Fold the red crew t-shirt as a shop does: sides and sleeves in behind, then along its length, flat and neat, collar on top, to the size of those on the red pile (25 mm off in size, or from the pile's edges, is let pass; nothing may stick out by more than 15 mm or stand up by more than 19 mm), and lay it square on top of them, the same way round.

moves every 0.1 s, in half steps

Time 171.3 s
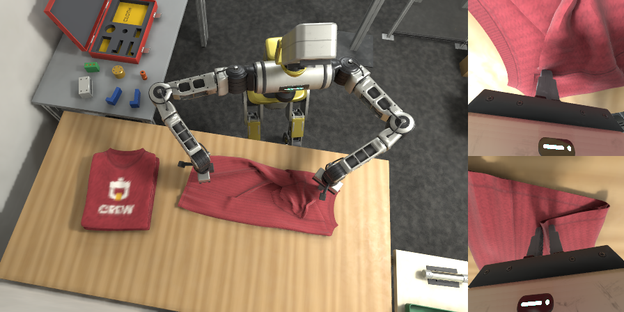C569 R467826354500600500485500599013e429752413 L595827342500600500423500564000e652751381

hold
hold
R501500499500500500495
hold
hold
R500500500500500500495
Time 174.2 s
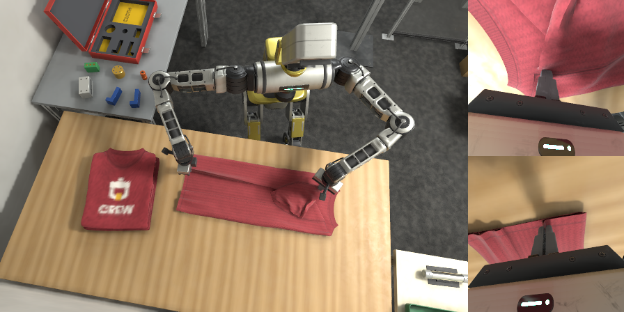C569 R449822362500600501513499599002e426757429 L595827342500600500423500564000e652751381

hold
hold
hold
R500506500500502500500
R499512501500504500510
R499512501500504500509
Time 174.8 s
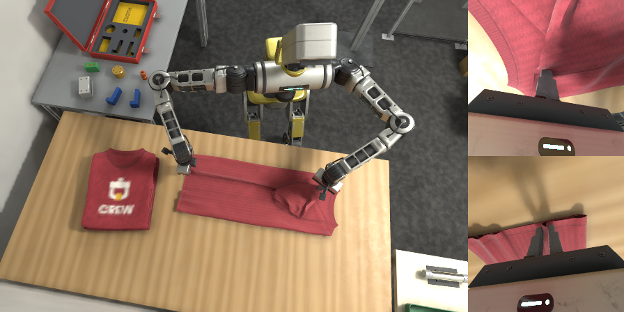C569 R449824362500600501515499599012e426757429 L595827342500600500423500564000e652751381

R500510503499504499512
R500506500
R500502494500502500514
R500498492
R498494490
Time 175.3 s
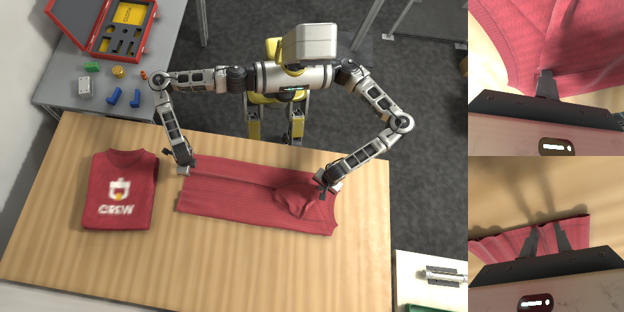C569 R448825362500600500517500599033e426757429 L595827342500600500423500564000e652751381

R498482490
R500470492500498500503
R504456493500496500500
R507452495500494500500
R506468497500494500500
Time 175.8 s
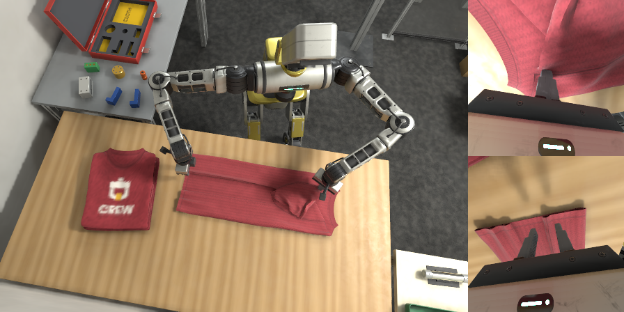C569 R449815360500600500513500599036e426756428 L595827342500600500423500564000e652751381

R501488499
hold
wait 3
R501502499
hold
hold
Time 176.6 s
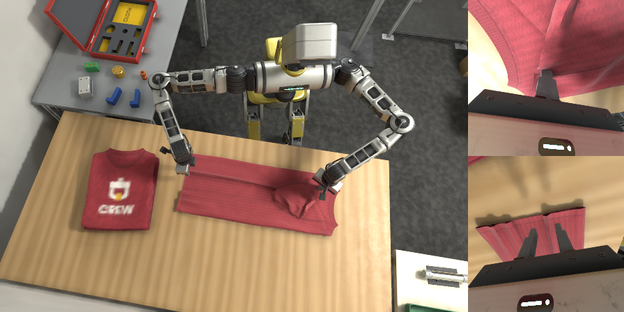C569 R449815359500600500513500599036e426756428 L595827342500600500423500564000e652751381

hold
R506496497500496500500
R512492492500490500500
R521486486500484500500
R527480482500478500500
R533476479500474500500
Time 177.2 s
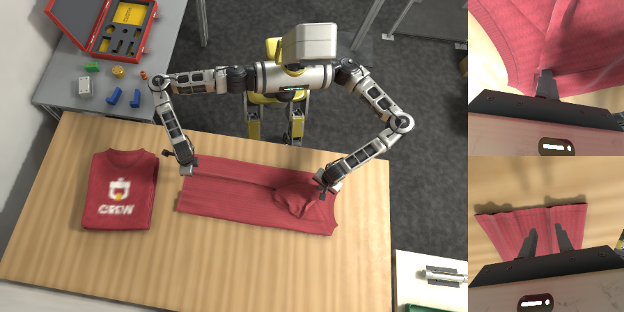C569 R453812357500600500501500600036e427755424 L595827342500600500423500564000e652751381

R537474477500470500503
R541474475500468500500
R543476474500468500500
R543480477500470500500
R543484477500470500500
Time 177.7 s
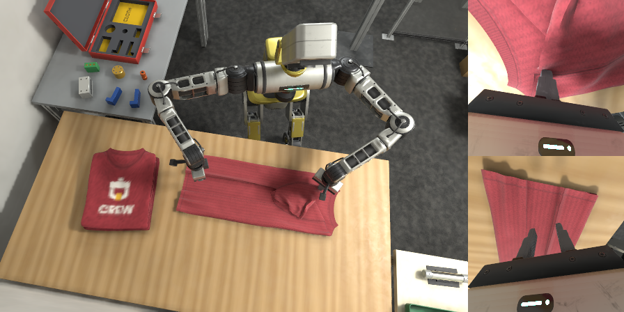C569 R464805350500600500473500596039e429750413 L595827342500600500423500564000e652751381

R546490477500468500500
R548494476500468500500
R548496476500468500500e518476460
R548496476500470500500
R548496476500470500500
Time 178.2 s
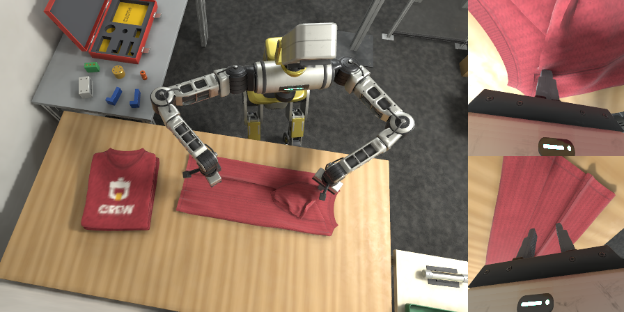C569 R477803344500600500446500584039e433745401 L595827342500600500423500564000e652751381

R551500479500468500500
R553500478499468499500
R553498478499470499500
R554498476500470500500
R554498476500468500500
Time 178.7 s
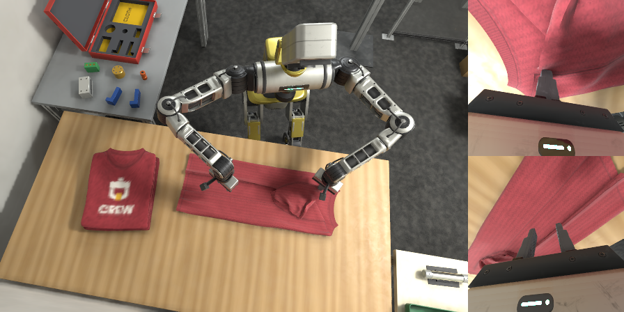C569 R491803337500600500424500565039e441742389 L595827342500600500423500564000e652751381

R554500476500468500500
R556500478500470500500
R558500477500470500500
R558498477499468499500
R558498477499468499500e546488464
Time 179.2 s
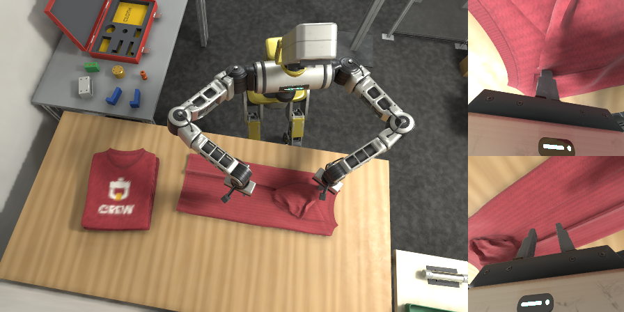C569 R506802331500600500408500539039e452740378 L595827342500600500423500564000e652751381

R560500479500470500500 Le500498500
R563500479500470500500
R563500479500468500500
R563500479500468500500 L500506500
R563500479499470499500
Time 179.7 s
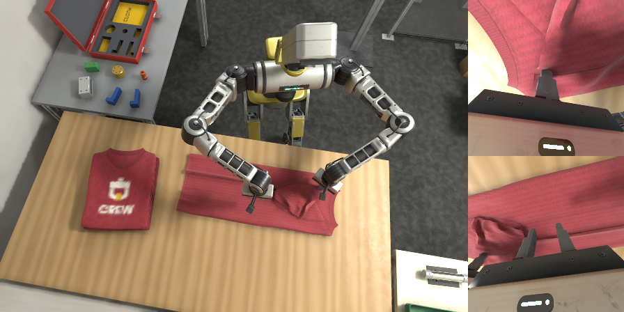C569 R523802325500600500401500511039e466739368 L595827342500600500423500564000e652750381

R559500480499472499500
R552500482500476500500
R539500487500482500500
R527502492500488500500
R514500497
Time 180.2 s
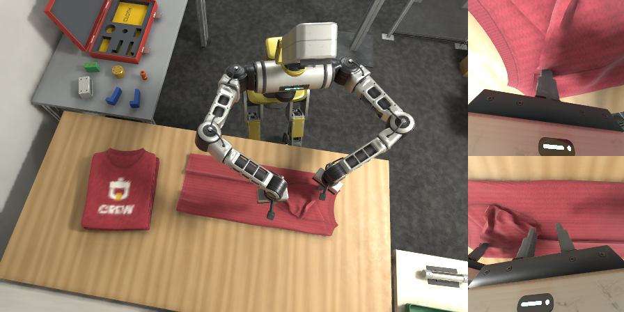C569 R535802321500600500400500491039e477740363 L595827342500600500423500564000e652750381

hold
hold
hold
R497498494 L500492500
R495496490 L500478500
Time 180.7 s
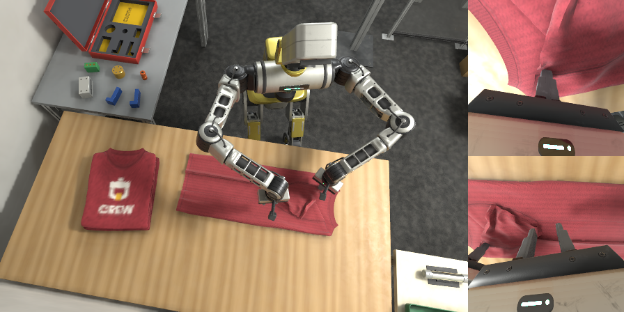C569 R535802320500600500400500491039e477740363 L595826342500600501423500564000e652750381

R492494488 L500460500
R489494485 L500446500
R486492482 L500440500500498500500
R483492480 L497440500500494500510
R481492480500502500500 L482444502500490500509
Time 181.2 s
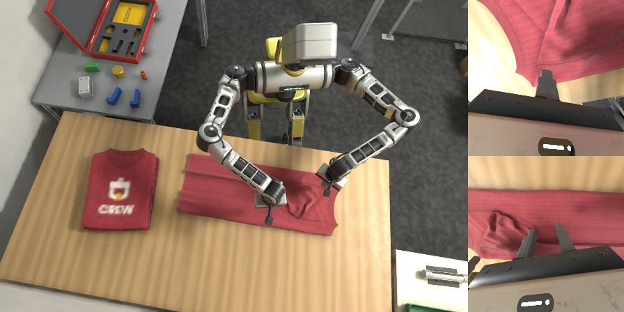C569 R531800315500600500400500491039e477739363 L595811342500600500421500562009e653744382

R479494481500504500503 L465448506500484500513e480468492
R478496483500504500500 L447454508500482500500e465466485
R478496483500506500500 L433458512500482500506
R477496484500506500500 L424464512500482500500
R478498485500504500503 L420472514500482500505
